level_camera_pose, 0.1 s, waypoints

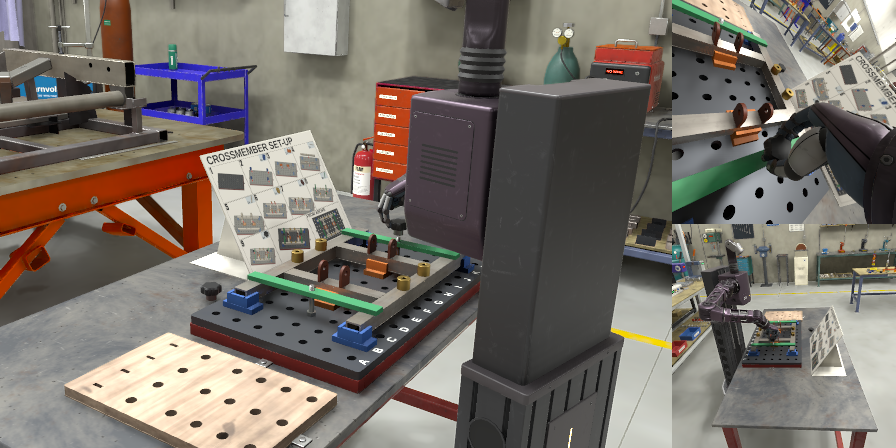R 153 474 1504, -1 100 -3, -99 -1 -12, 31, tips 12 17 104, 19 61 105, 5 61 105, -8 35 47, -18 35 43. Base. Camera 588, 1 31 95, 100 -3 0
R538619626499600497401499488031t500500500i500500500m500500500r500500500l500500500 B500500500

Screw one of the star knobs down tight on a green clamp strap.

R539621626499600497401499490017t503521494i499489497m500489497r500499500
